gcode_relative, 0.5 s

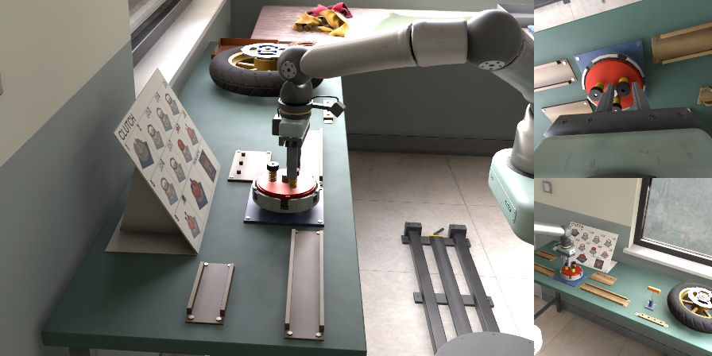R 601 129 105, 0 0 -100, 14 99 0, 32. Base. Camera 586 1380 700, 5 -90 -44, -100 -6 2

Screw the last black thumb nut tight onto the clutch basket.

G91 G1 X0.2 Y0.2 Z0.2 A-0.1 B0.0 C58.9 S31.8
